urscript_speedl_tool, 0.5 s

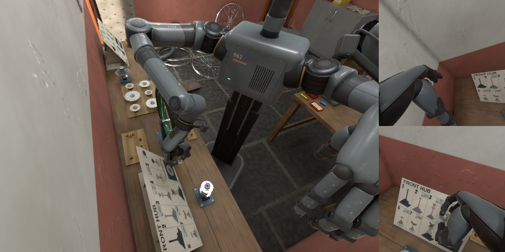R -10 579 284, 26 91 -32, -91 12 -39, 7, tips 17 29 108, 25 60 109, 6 45 65, -13 42 58. L 211 251 94, 0 100 0, 56 0 83, 96, tips 17 13 122, 29 -106 123, 6 -107 125, -18 -107 121. Base. Camera 892, 4 79 62, 100 -5 0

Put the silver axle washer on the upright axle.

speedl(in_tool([0.053, -0.118, 0.195, 0.03, 0.05, 0.04]), a=5) # right
rq_move(255) # right
set_thumb([0.000, 0.000, 0.000]) # right
set_index([0.000, 0.000, 0.000]) # right
set_middle([0.000, 0.000, 0.000]) # right
set_ring([0.000, 0.000, 0.002]) # right
speedl(in_tool([0.000, 0.000, 0.000, 0.00, 0.00, 0.00]), a=5) # left
rq_move(0) # left
set_thumb([0.000, 0.000, 0.000]) # left
set_index([0.000, 0.000, 0.000]) # left
set_middle([0.000, 0.000, 0.000]) # left
set_ring([0.000, 0.000, 0.000]) # left
set_base([0.000, 0.000, 0.000])
